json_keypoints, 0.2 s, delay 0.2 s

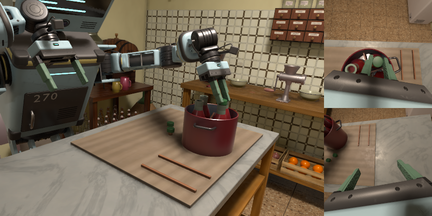R 471 -109 241, 54 20 -82, 34 -94 0, 105. L 725 288 198, 51 -3 -86, -6 -100 0, 28. Base. Camera 1127 -397 393, -67 68 -30, 70 72 6
{"right": {"points": [406.4, -132.2, 338.8, 450.2, -50.0, 240.6, 492.8, -167.4, 240.8]}, "left": {"points": [664.1, 291.5, 301.2, 723.4, 263.9, 197.8, 726.4, 311.7, 197.8]}, "base": [0.0, 0.0, 0.000]}

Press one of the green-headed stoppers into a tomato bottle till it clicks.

{"right": {"points": [406.3, -131.9, 338.9, 450.0, -49.8, 240.7, 492.7, -167.1, 240.9]}, "left": {"points": [670.6, 291.7, 277.5, 726.6, 278.0, 171.8, 727.9, 298.1, 171.8]}}
